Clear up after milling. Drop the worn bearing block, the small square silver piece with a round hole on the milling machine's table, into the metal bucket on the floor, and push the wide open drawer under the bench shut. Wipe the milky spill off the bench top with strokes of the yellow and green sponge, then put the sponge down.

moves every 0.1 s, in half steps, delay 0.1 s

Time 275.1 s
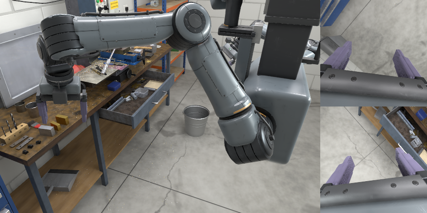C531 R582633581431572492451462578094e681595531 L435599390487599508596511524094e519536399

hold
R500494500 L500494500
R500480500e500482500 L500482500e500482500
R500466500e500464500 L500466500e500464500
R499454502e500456500 L500454500e501456498
R500450500e499456502 L500450500e501458494
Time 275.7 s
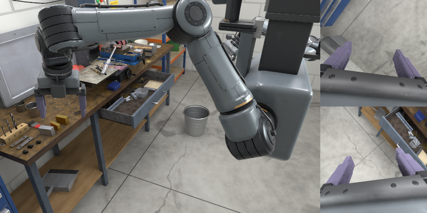C531 R582627581431572492451462578094e681591531 L435594390487599508596511524094e519532398

R500456500e500460500 L500454500e500460496
R500464500e500462500 L500462500e500462500
R500472500e501466498 L500474500e498464508
Re501478498 L500488500e498478510
R500498500 Le499494506
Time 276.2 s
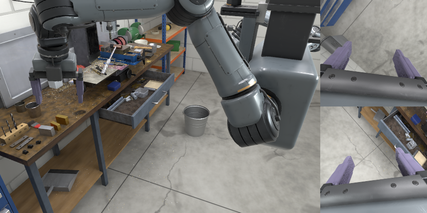C531 R582617581431572492451462578094e681580531 L435583390487599508596511524094e519521398

hold
hold
hold
hold
B500498500
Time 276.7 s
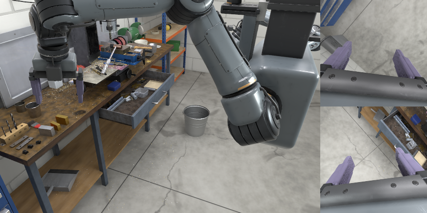C531 R582617581431572492451462578094e681579531 L435583390487599508596511524094e519520399

B501495501
B502491502
L499500502 B503488502
B504484502
B505481503
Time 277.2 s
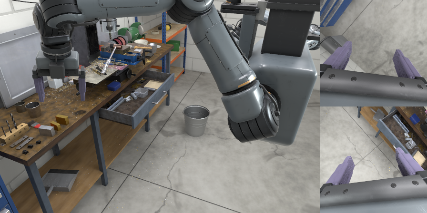C531 R582617585431572492451462578094e681579535 L436583394487599508596511525094e520520402

B505478504
B506474504
B507471505
B507468506
B508464506
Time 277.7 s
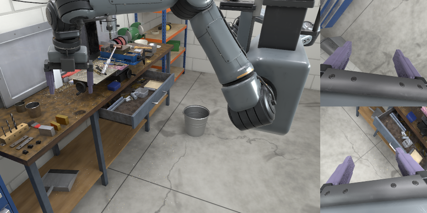C531 R581617600431572491450462577094e682579549 L438583406487599508596511526094e522520414

B509461506
B510459506
B510456507
B511453508
B512450509
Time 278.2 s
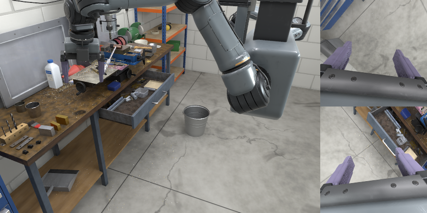C531 R581617622431572489448462576094e682579574 L443583425486599508595511529094e526520435

B512448509
B512446509
B513444509
B514441509
B515439510
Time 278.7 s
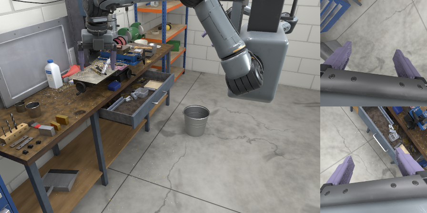C531 R578617653432572487445462574094e681579607 L448583450486599507594511532094e531520463

B515437511
B515436511
B515435511
B516433511
B516431511
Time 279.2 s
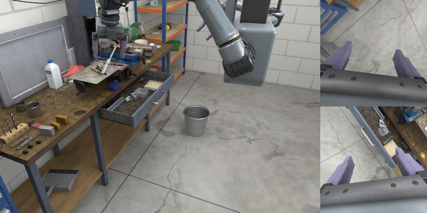C531 R574617688432572484442462572094e679579647 L452583481486599507593511536094e534520496

B517430511
B517430512
B517430512
B517429512
B517428512
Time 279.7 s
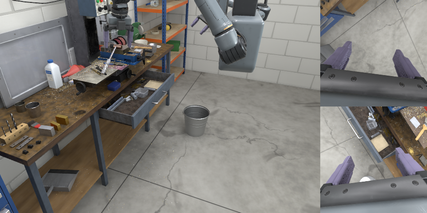C531 R568617727433572481439462569094e675579690 L455583514485599506591511540094e537520533

B517428512
B517428512
B517428511
B517428511
B517429512
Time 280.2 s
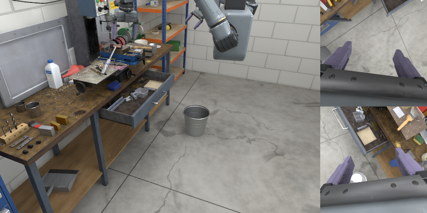C531 R560617767434572478436462566094e668579735 L457583549485599505589511544094e538520572

B517430512
B516431512
B516431511
B516432511
B516434511
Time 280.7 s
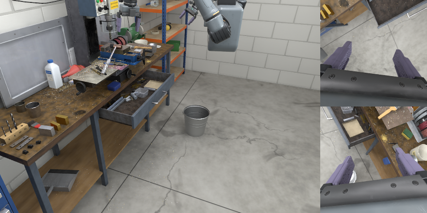C531 R551617805435572475433462563094e660579778 L458583583485599505587511548094e537520609

B515436511
B515438510
B514439510
B514441510
B513443510
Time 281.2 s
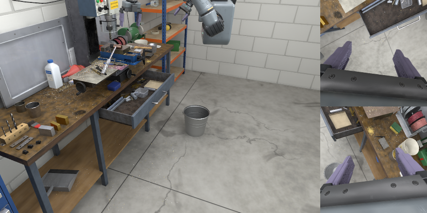C531 R540617839436572472430462560094e651579817 L457583613485599504585511552094e535520643

B513445509
B512448508
B512450508
B511453508
B510456507
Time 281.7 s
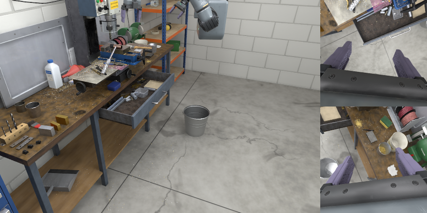C531 R531617867437572470428462558094e642579849 L455583638485599503583511555094e532520672

B510458507
B509461507
B508464506
B508468505
B507471505
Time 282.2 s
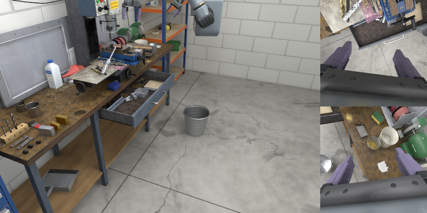C531 R523617888438572468427462556094e634579874 L453583657485599503582511557094e529520693

B506474504
B505477504
B504480503
B504484503
B503488502
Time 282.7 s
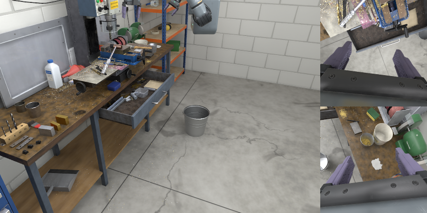C531 R518617900439572467426462555094e629579888 L452583668485599503581511558094e527520706

B502491501
B501494501
hold
hold
hold
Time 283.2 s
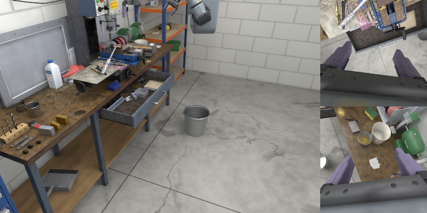C531 R517617903439572467425462555094e628579893 L451583671485599503581511558094e527520711

hold
hold
R481502489499498502500 L501520489499496502500
R459506474497496501500 L500542476501490503492
R436510458496494503500 L498564462501484507500
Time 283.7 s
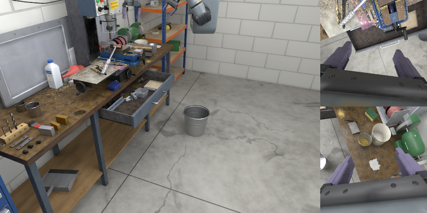C531 R514617901439571466425462554094e627580894 L452587669484599502579512560094e526521711

R419512446494492504500 L498580448499480511486
R416514440494492504500 L501586443499478515500
R416514438495492502500e427518536 L499586442500478520482
R418516435493492501500 L500584440496478522500
R418514435492494503500 L501584438495478524493e473524496
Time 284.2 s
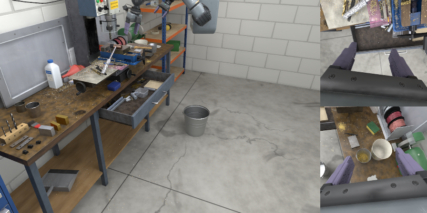C531 R492621885440568457422463550094e610583903 L451609655470595498563521574074e518528714

R423516434493494501500 L502584439494478526500e473524487
R423516433493494501500 L505584438492480525493e471530482
R424518431491494500500 L508584442492482525500
R426516427492494498500 L511584443492482525493
R429516426494494499500 L515586445492482525500
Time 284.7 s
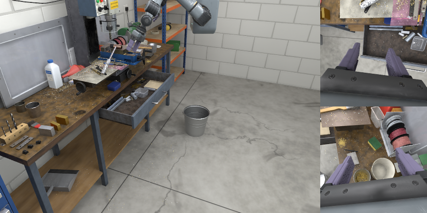C531 R472625868443564449419466548094e587586910 L452630639452587487543537582060e510536710

R430518425494494499500 L516588448491484524492
R432520424492494498500 L517588450490486526500e466554451
R435518423493496497500 L516586452492488527492e469558439
R438520422493496497500 L518584449491490529500e472570429
R438520420493494497500 L517582446492492531492
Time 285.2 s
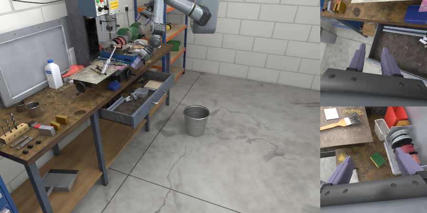C531 R450631845448562441415472545094e561589909 L457657623434569471518553583037e500551697

R440520416493494497500 L517578442492496531500
R441518414493494497500e417512465 L518572433492500531492
R445520416492496494500 L523564429494504531500
R447520415494496495500 L527560429496510527493
R450522414494494495500 L532560438499518521500
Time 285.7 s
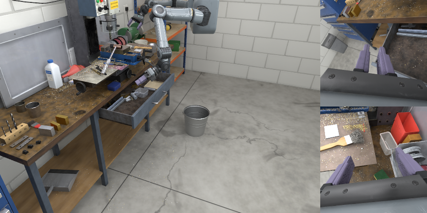C531 R434636821454559434412479543094e537594900 L463677605417545466501561579014e497579674

R453520413494494495500 L535560450503526517496
R455520412494496495500 L534562474509530509500e554662470
R456520411494496493500 L533566496515530501500e559642488
R457520409494494493500 L532570517520528496500e559620501
R458520407494494493500 L533570529520526490497e557600507
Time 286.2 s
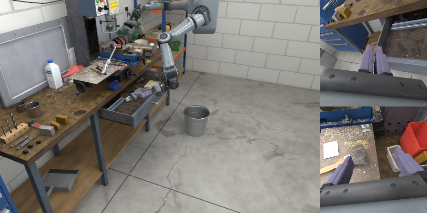C531 R421642796462558428409488538094e516598884 L472694596408539491516555582009e508621663

R463522405496496494500 L537570535522524486500e553582510
R466520404497496492500 L541568539523522484495e550568511
R468518405495494491500 L546568544522518482500e547558513
R469520406495494491500 L547568545521514479500e542550513
R477518423498496495500 L541556539518512482500
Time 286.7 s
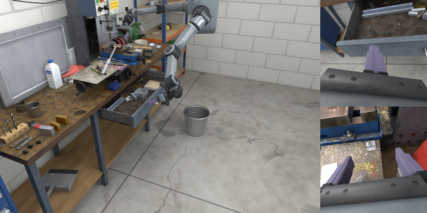C531 R411648769471557423406497533094e500600860 L484714607416551520540532586000e523644665

R485510444499498497500 L534538527513508486500
R494506471499498497500 L519520516508504493500
hold
R499500502
hold
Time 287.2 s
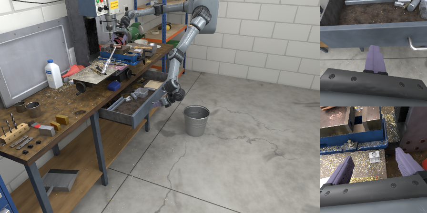C531 R408650759475557422405500531094e495600845 L490721613422556529547521586000e529650666

hold
hold
R496518485500500500490
R491538467500498500479
R492550456
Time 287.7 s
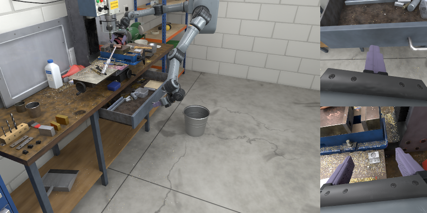C531 R407653757475557422405500531094e495601843 L490721613422556529547521586000e529650666

R491550458500498500474
R493544468
R493534477500500500485
R496522489
R499512497500500500494
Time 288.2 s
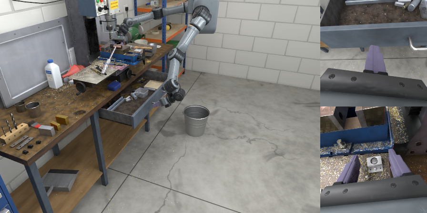C531 R405665747476557422404500529065e493606827 L490721612422556529547521586000e529650666

R499506502
R500504500500500500495
R500504500
R500504500
hold
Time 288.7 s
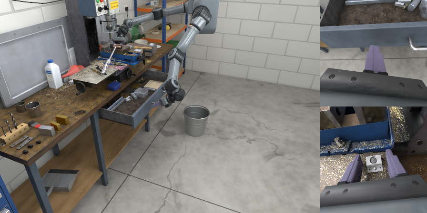C531 R405667748476557422404500529054e494607826 L490721612422556529547521586000e529650666

hold
R500500500500500500460
R500500500500500500460
R500500500500500500460
hold
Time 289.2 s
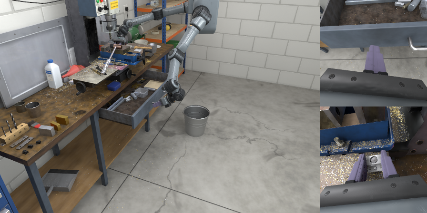C531 R405667748476557422404500529033e494607826 L490721613422556529547521586000e529650666

hold
hold
hold
hold
R502476505
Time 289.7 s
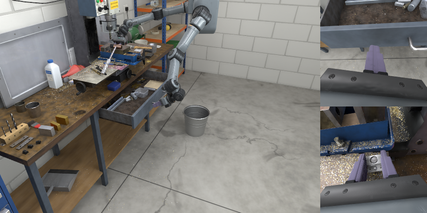C531 R405667748476557422404500529033e494607826 L490721613422556529547521586000e529650666

R508450511
R527434517500504500500
R555434519500506500500
R581460512497508501500e529524611
R599490501497508501500e540544597
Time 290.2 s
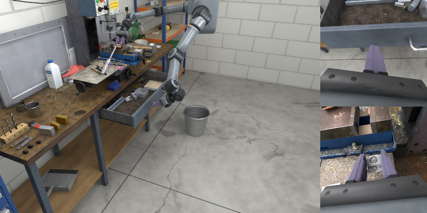C531 R414652751473557423406500533033e495604844 L490721613422556529547521586000e529650666

R608504496496510503500
R606506495496510503500
R606510495496510500500e542542555
R606510495496510500500
R606512495497510501500
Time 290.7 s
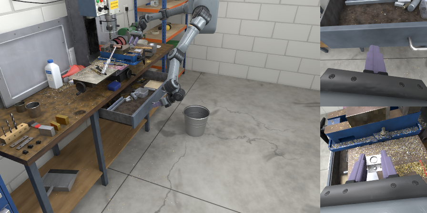C531 R443654751463555425410499543033e507615866 L490721613422556529547521586000e529650666

R606512497497510501500
R605518499497510501500
R602524500498510499500
R599532501500510500500
R598538504500510500500
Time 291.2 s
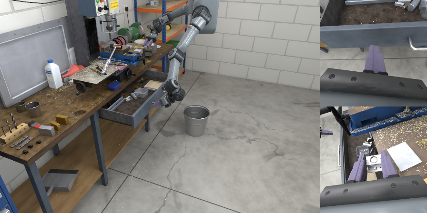C531 R472659751455553428415500553033e518624876 L490721613422556529547521586000e529650666

R597544506500510500500
R591552508500510500500
R587558508501510498500
R583562511501510498500
R581568512501510498500e563550499
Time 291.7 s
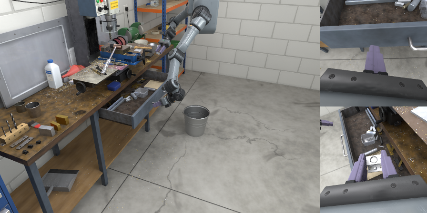C531 R498673753449554433421500561033e533638880 L490721613422556529547521586000e529650666

R575574515501510498500e557546492
R567578517503510499500e561546489
R565582517504508497500
R563584517504508497500
R558586517504508497500
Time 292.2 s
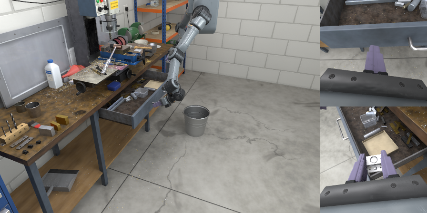C531 R518695757445557439426501567033e550650878 L490721612422556529547521586000e529650666

R556588518504508495500
R555590519504506495500
R555590519504506495500
R558590518504506495500
R558590518504506495500
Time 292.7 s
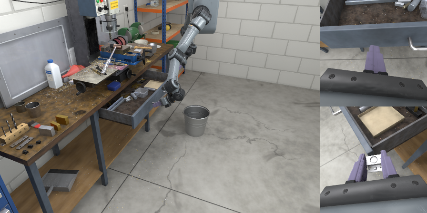C531 R534720763444562445431501572033e563657874 L490721613422556529547521586000e529650666

R555588519504508495500e533522473
R555588519504508495500e532522471
R556590518504506495500e535522468
R558590518504506495500e539520465
R558590518504506495500e541520460
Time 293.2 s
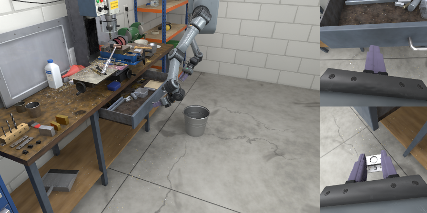C531 R550746768443566451435501576033e573663866 L490721613422556529547521586000e529650666

R558590518504506495500e541520455
R557590520505508494500e541520451
R558588523508506493500
R560588524509506491500
R560588526510506487500
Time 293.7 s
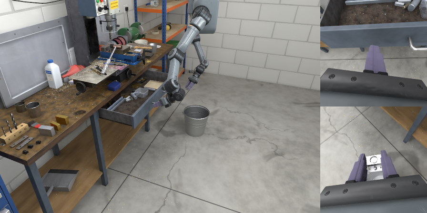C531 R566771773443571458440500580033e585669853 L490721613422556529547521586000e529650666

R561588529512504484500
R562588534514502480500
R563588539517502477500
R561580540519502474500
R557570538519502474500
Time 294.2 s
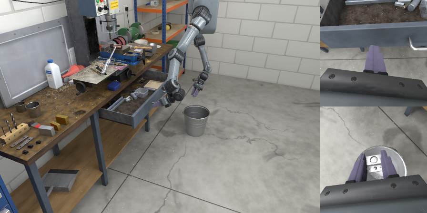C531 R582793781454583468443500582033e595671836 L490721613422556529547521586000e529650666

R544552532517500479500
R530534521512500484500
R515518511
hold
hold
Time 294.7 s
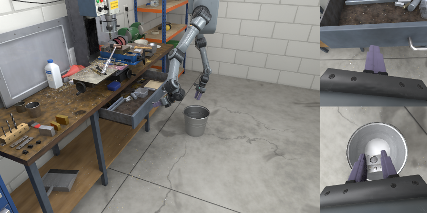C531 R593806788469593479444500583033e597671826 L490721613422556529547521586000e529650666

hold
hold
hold
R498500499
hold
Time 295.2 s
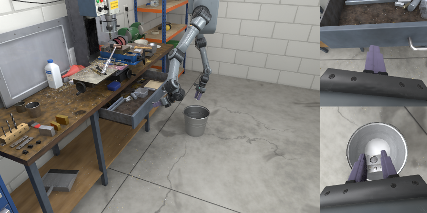C531 R592806788469593479444500583033e597672826 L490721613422556529547521586000e529650666

hold
hold
R501502498 L500502500
R500508500e497508501 L500510500e500508500
R500518500e498520510 L500518500e499520502
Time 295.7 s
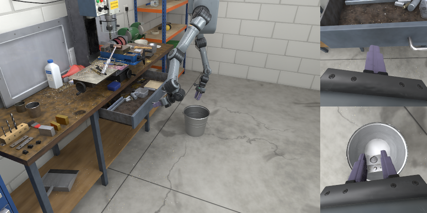C531 R592806788469593479444500583033e597672825 L490721613422556529547521586000e529650666

R499528502e498530508 L500528500e499530502
R502536501e500536504 L500536500e499536502
R501544498e502540492 L500542500e500540500
R501550498e504540469 L500550500e500538496
R501550498e505538456 L500550500e500536496
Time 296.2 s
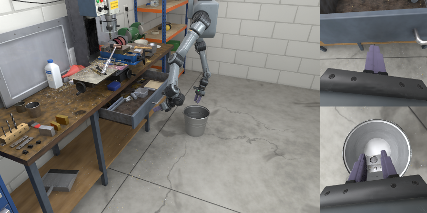C531 R592816788469593479444500583033e597680824 L490731613422556529547521586000e529658666

R501544498e502538481 L501542498e499538497
R500542500e499540502 L500540500e500540500
R500544504e500540487 L499544502e500540500
R499542502e498542504 L499542502e499542502
R499540497e498542513 L499538497e499542502
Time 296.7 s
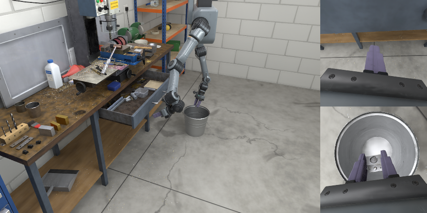C531 R592829788469593479443500582033e597691818 L490744613422556529547521586000e529669665

R500542500e501540498 L500542500e500540500
R500544500e502540486 L500544500e500540500
R500544500e501540489 L501542498e500542500
R501540498e498542514 L501538498e499542502
R500540500e498542514 L500540500e499542502
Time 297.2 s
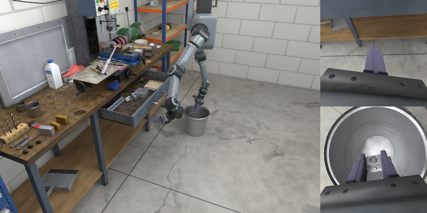C531 R592840788469593479444500583033e597703817 L490756612422556529547521586000e529681665

R501542503e500542504 L499542502e500542500
R500544500e502540492 L499544502e500542500
R501542498e500542500 L501542498e500542500
R501542498e500540500 L501542498e500540500
R499542502e499542502 L500542500e500540500
